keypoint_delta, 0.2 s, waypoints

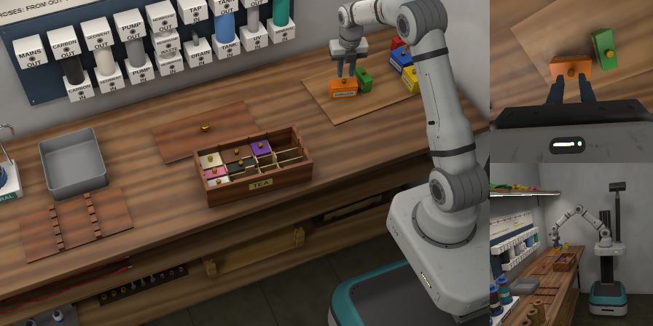R 277 1356 1441, 0 100 -1, 100 0 10, 25. Base. Camera 1463, -2 78 62, 100 3 0

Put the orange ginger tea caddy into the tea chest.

R500524500 B500500500
